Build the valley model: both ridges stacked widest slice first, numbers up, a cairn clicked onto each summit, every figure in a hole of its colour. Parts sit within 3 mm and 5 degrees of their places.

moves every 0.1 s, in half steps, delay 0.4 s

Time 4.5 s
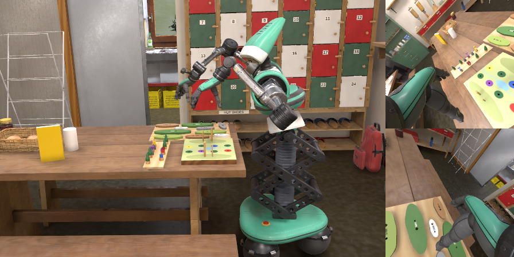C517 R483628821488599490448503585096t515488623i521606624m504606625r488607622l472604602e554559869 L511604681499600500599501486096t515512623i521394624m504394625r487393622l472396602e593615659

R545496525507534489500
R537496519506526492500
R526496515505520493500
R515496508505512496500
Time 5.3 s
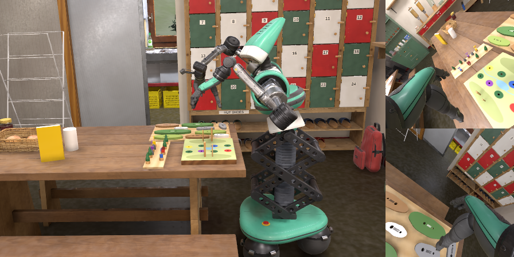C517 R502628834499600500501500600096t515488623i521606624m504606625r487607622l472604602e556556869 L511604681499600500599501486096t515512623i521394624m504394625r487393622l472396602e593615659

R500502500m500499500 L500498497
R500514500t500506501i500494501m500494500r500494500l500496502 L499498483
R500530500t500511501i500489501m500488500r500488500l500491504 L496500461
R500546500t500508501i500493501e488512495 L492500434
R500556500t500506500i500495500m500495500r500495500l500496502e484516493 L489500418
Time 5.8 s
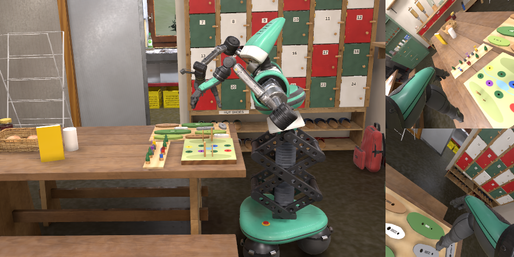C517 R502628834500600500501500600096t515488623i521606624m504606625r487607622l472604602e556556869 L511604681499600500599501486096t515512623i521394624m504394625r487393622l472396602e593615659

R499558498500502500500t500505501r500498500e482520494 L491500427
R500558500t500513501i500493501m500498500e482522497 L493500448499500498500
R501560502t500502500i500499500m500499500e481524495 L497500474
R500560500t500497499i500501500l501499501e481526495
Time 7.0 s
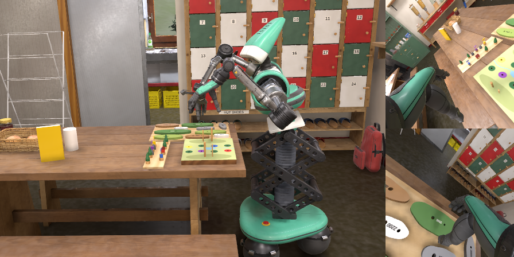C517 R502659833500600500502500600079t515500624i521594626m504594625r488594622l473592608e546568865 L508604662500600500599500486096t515512623i521394624m504394625r487393622l472396602e592614659

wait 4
R502508499499500498500
R502518499
R500524500
R500524500e493520504
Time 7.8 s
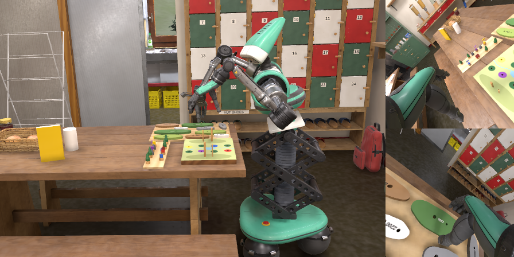C517 R502662834500600500502500600079t515500624i521594626m504594625r488594622l473592608e545569865 L508604662500600500599500486096t515512623i521394624m504394625r487393622l472396602e592614659

R502522499500500497500e492526509
R502518499e493524511
R498514501
R501514502
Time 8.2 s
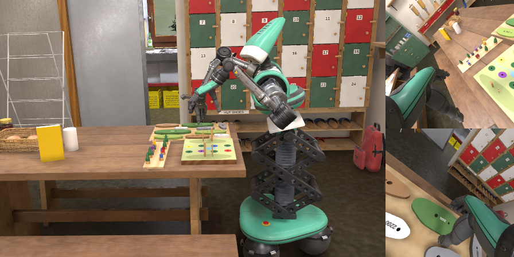C517 R502667833500600500502500600079t515500624i521594626m504594625r488594622l473592608e544572865 L508604662500600500599500486096t515512623i521394624m504394625r487393622l472396602e592614659

R500510500
R500502500
hold
hold
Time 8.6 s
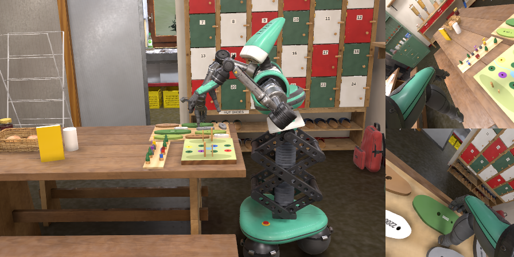C517 R503670833502600500502500600079t515500624i521594626m504594625r488594622l473592608e542576866 L508604662500600500599500486096t515512623i521394624m504394625r487393622l472396602e592614659

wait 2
Rt500506500i500496500m500494500r500494500l500494501
Ri500491499m500489500r500489500l500494501
Rt500506500i500490500m500490500r500490500l499496500
Rt500506500i500496500m500495500r500495500l499501499
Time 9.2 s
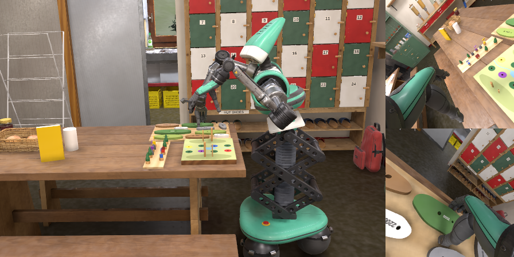C517 R503671833502600500502500600079t515500624i521594626m504594625r488594622l473592608e542577866 L508604662500600500599500486096t515512623i521394624m504394625r487393622l472396602e592614659

Rt500510500i500498500m500500499r500497500l499501498
Rt501527498i500490500m500496499l499502498
Rt502542492i499480498m500490498r500495500
Rt503544490i499477497m500487498r500494499
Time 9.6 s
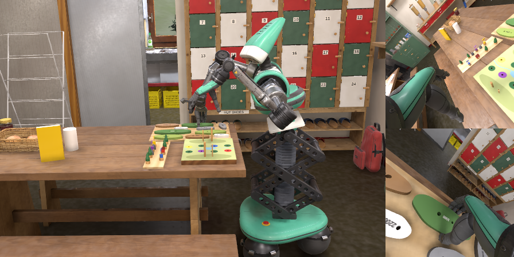C517 R503671833502600500502500600067t515504624i521586625m504585625r488584622l473582611e542577866 L508604662500600500599500486096t515512623i521394624m504394625r487393622l472396602e592614659

R500490500500498500500i500475497m500485498l500499500
R501474502500494500500t502541491i500476497m501486498l500498500
R504464502498484501500t501537493i500478498m501488499
R507464502498470501500t500532495i500482499m501490499
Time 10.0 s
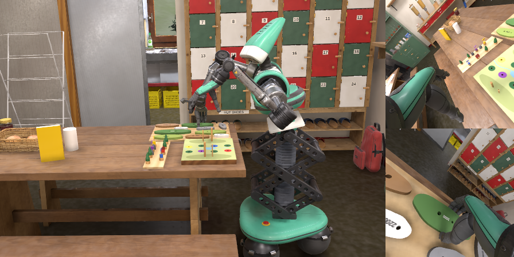C517 R503671833502600500502500600063t516508624i521587625m504586625r487585622l472584609e542577866 L508604662500600500599500486096t515512623i521394624m504394625r487393622l472396602e592614659

R508472504500456500500t499527496i500485499m500492499r501496500
R509478505500448500500t498523497i500487499e525492539
R509484505500446500500t498520498i500489500m500493499r500497500e528498549
R509484505500446500500e532492544
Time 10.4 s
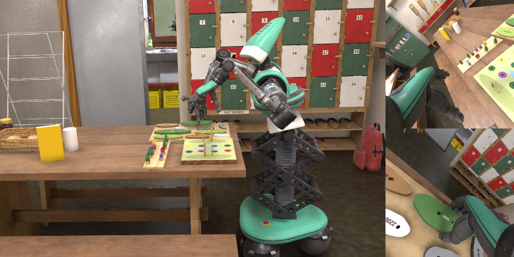C517 R503666834502600500496500600063t516508625i521587625m504586625r487584621l472582609e544574868 L508604662500600500599500486096t515512623i521394624m504394625r487393622l472396602e592614659

R509484505498446501500t500524497i500487499m500492499e536494546
R509484505498446501500t501531495i500483499m500490499r500495500e540510560
R509484505498446501500t501537493i500480498m500489498
R509484505500446500500i500481498e546516558
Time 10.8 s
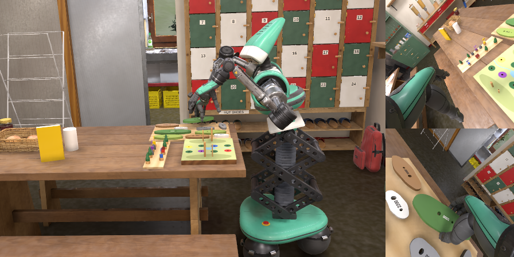C517 R505662835502600500461501592064t515507624i521587625m504586625r488584621l472582609e550571876 L508604662500600500599500486096t515512623i521394624m504394625r487393622l472396602e592614659

R509484505500446500500t501536493r501495500e551524561
R509484505498446501500t501534494i500482498e557540565
R509482505498446501500t500531495i500483499m501490499e560540559
R509484505498446501500t500529496i500485499m501491499r500496500
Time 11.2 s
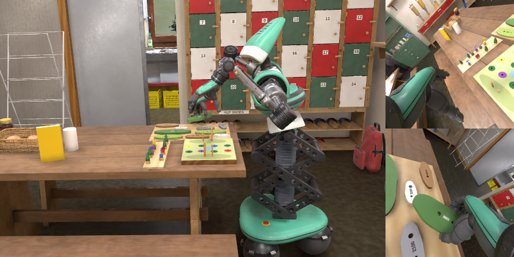C517 R507658836502600500424501565063t515508624i521586625m504586625r487584622l472582609e561572890 L508604662500600500599500486096t515512623i521394624m504394625r487393622l472396602e592614659

R509484505498444501500t500527496i499486499m500492499e564536545
R509484505498444501500t500525497m500492499e563540541
R508484506498446501500i500487499e560528531
R508482506498446501500t500524497
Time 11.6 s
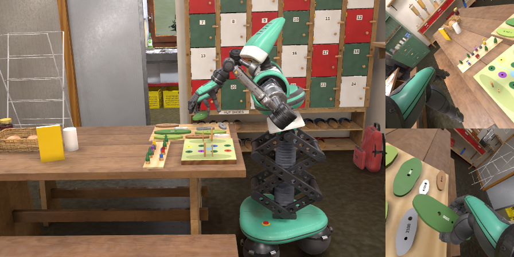C517 R508654837501600500404501530064t515507624i521586625m504586625r488584622l472582609e573580902 L508604662500600500599500486096t515512623i521394624m504394625r487393622l472396602e592614659

R509486505500446500500
R507480505500446500500t500526497i500486499
R508484506500444500500
R509484505498444501500t500527496
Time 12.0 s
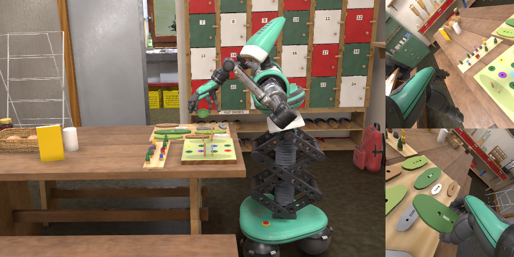C517 R510651838501600500401501489064t515507624i521586625m504586625r487584622l472582609e585586909 L508604662500600500599500486096t515512623i521394624m504394625r487393622l472396602e592614659

R509484505498446501500t500528496i499485499m500491499
R508484506498446501500
R507484505500446500500e500494500
R507484505500450500500
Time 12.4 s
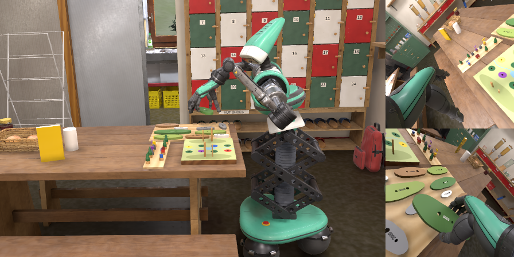C517 R512648839501600500414501450064t515507624i521586625m504586625r487584622l472582609e592590912 L508604662500600500599500486096t515512623i521394624m504394625r487393622l472396602e592614659

R505486503500460500500
R505494503500474500500
R504496502500486500500
R501498502500494500500
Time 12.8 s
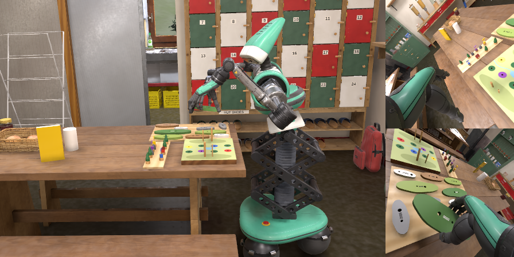C517 R514645840501600499440500420064t515507624i521586625m504586625r487584622l472582609e592589912 L508604662500600500599500486096t515512623i521394624m504394625r487393622l472396602e592614659

R500498500
hold
hold
B500503504
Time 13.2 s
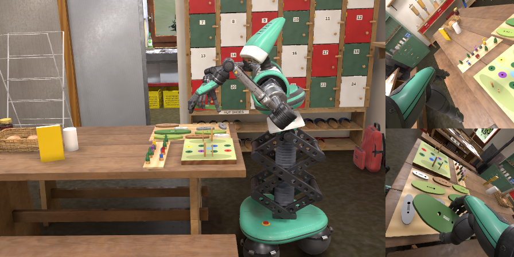C517 R515643840501600499454500411064t515507624i521586625m504586625r487584622l472582609e591590911 L508604662500600500599500486096t515512623i521394624m504394625r487393622l472396602e592614659

B498510514
B496521529
B494531544
B492540556
B490545564
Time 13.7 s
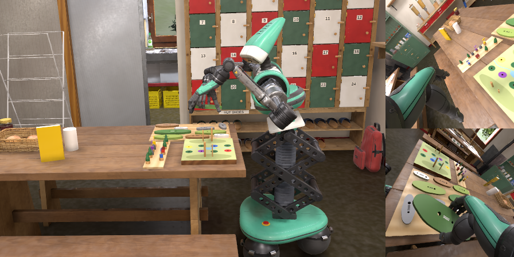C517 R514643840501600499455500411064t515507624i521586625m504586625r487584622l472582609e590590911 L509604661500600500599500486096t515512623i521394624m504394625r487393622l472396602e592614658

B489548569
B489548570
B490547566
B491542559
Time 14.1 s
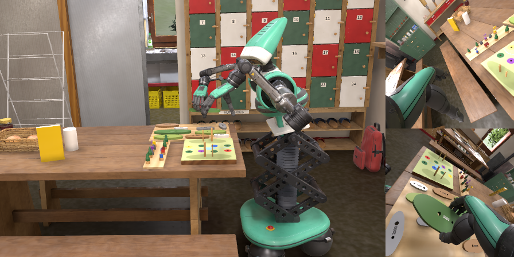C517 R508644809502600499469500405064t515507624i521586625m504586625r487584622l472582609e571590886 L529604631500600500600500501096t515512623i521394624m504394625r487393622l472396602e616614638

B493534549
B496524535
B498514519
hold
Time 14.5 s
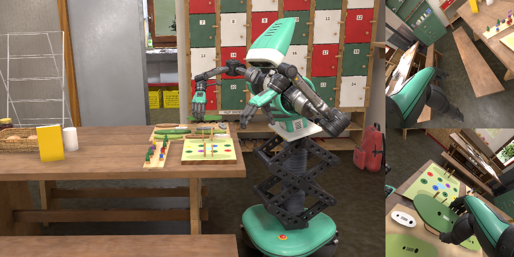C517 R508643765501600500488500401064t515507624i521586625m504586625r487584622l472582609e554589855 L564604595500600500598500521096t515512623i521394624m504394625r487393622l472396602e647614620

hold
hold
hold
hold
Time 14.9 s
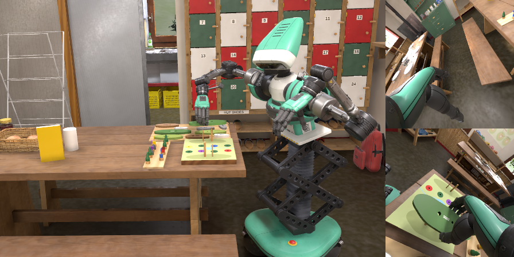C517 R511643746501600500497500400064t515507624i521586625m504586625r487584622l472582609e550589843 L581604582500600500596500529096t515512623i521394624m504394625r487393622l472396602e658614615

hold
hold
hold
hold
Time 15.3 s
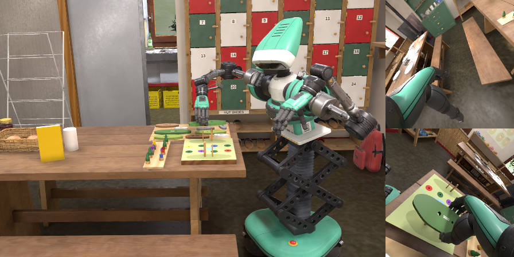C517 R511643747501600500497500400064t515507624i521586625m504586625r487584622l472582609e550590843 L581604582500600500596500529096t515512623i521394624m504394625r487393622l472396602e658614615

hold
hold
hold
R499502508501500502500
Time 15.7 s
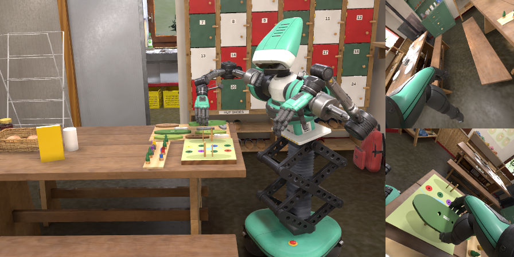C517 R511643747501600500497500400064t515507624i521586625m504586625r487584622l472582609e550590843 L581604582500600500596500529096t515512623i521394624m504394625r487393622l472396602e658614615

R500506516504500505500
R500510513
R502512506
R501508502
hold
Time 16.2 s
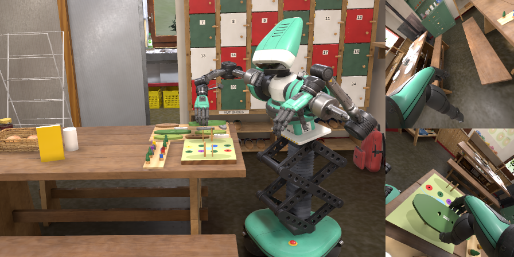C517 R511644748500600501497501400064t515507624i521586625m504586625r487584622l472582609e551590844 L581604582500600500596500529096t515512623i521394624m504394625r487393622l472396602e658614615

R500500500
hold
hold
hold
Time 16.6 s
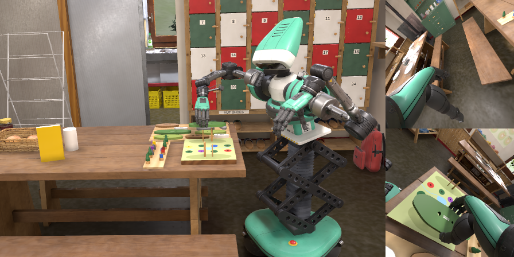C517 R511646749499600502497502400064t515507624i521586625m504586625r487584622l472582609e551591845 L581604582500600500596500529096t515512623i521394624m504394625r487393622l472396602e658614615

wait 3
R500502500500498500500
R500506500
R500508500
R501508502
R501508502
R500510500
R500510500
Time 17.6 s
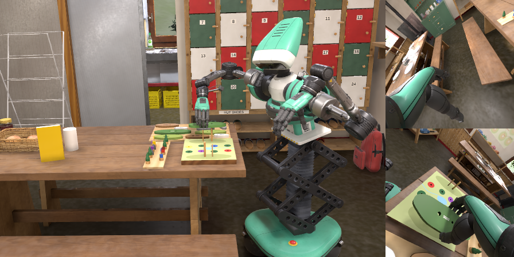C517 R511647749500600502498502400064t515507624i521586625m504586625r487584622l472582609e551591845 L581604582500600500596500529096t515512623i521394624m504394625r487393622l472396602e658614615

R500510500
R500510500
R500510500
R500508500
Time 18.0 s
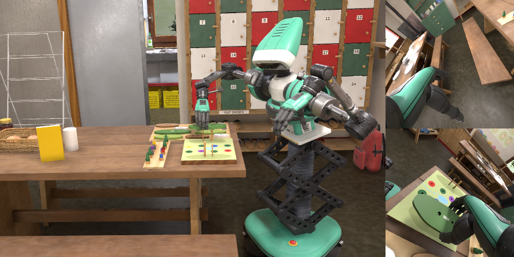C517 R511649749499600502498502400064t515507624i521586625m504586625r487584622l472582609e551592845 L581604582500600500596500529096t515512623i521394624m504394625r487393622l472396602e658614615

R500508500
R500508500
hold
hold
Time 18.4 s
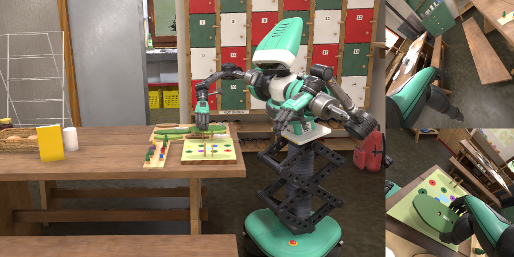C517 R511652749500600502498502400064t515507624i521586625m504586625r487584622l472582609e550592844 L581604582500600500596500529096t515512623i521394624m504394625r487393622l472396602e658614615

hold
R500514500
R500530500
R500540500
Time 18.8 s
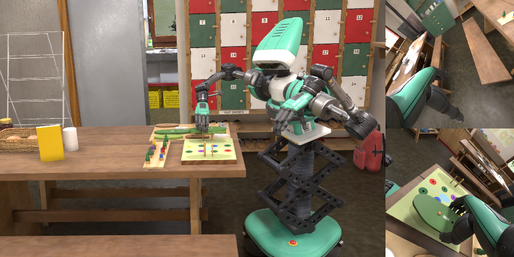C517 R511653749499600502498502400064t515507624i521586625m504586625r487584622l472582609e550592844 L581604582500600500596500529096t515512623i521394624m504394625r487393622l472396602e658614615

R500542500498500501500
R500540500
R500536500e493500495
R500528500e495498497
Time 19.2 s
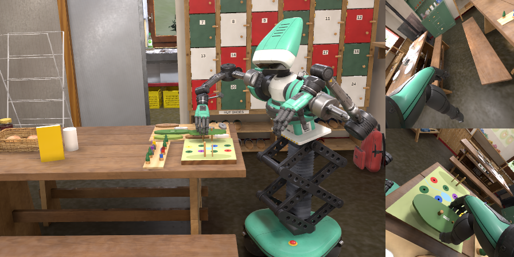C517 R511657749500600502498502400064t515507624i521586625m504586625r487584622l472582609e550593844 L581604582500600500596500529096t515512623i521394624m504394625r487393622l472396602e658614615

R500518500e496506495
R500510500
hold
hold
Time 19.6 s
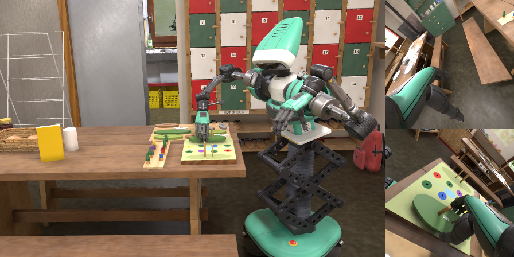C517 R511666749499600501498501400064t515507624i521586625m504586625r487584622l472582609e548594843 L581604582500600500596500529096t515512623i521394624m504394625r487393622l472396602e658614615

hold
Rt500521498i500489500m500494499r500497499
Rt500507500i500496500m500498500r500499500
Rt500499500i500501500m500501500r500501500
